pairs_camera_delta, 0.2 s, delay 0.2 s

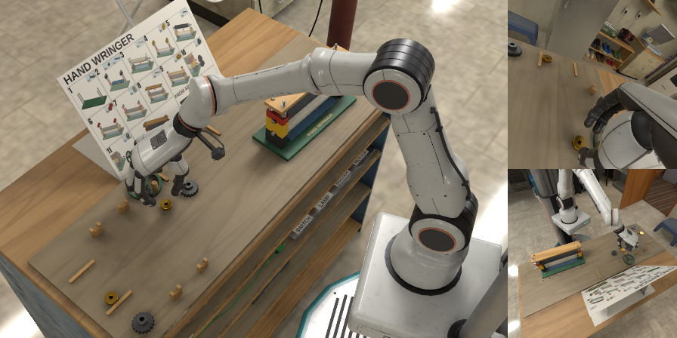R -215 56 1372, -1 62 78, -95 24 -20, 37, tips 21 37 177, 34 96 178, 9 95 177, -14 57 94, -31 55 84. Camera 1172, 1 -63 -78

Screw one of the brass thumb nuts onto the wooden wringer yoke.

position x=+1 y=+21 z=+20 rotation rx=+0.0 ry=-0.1 rz=+0.1 grip=-8 thumb thumb_x=+0 thumb_y=+6 thumb_z=-1 index index_x=+0 index_y=-4 index_z=+0 middle middle_x=+0 middle_y=-4 middle_z=+0 ring ring_x=+0 ring_y=+0 ring_z=+0 little little_x=+0 little_y=+0 little_z=+0
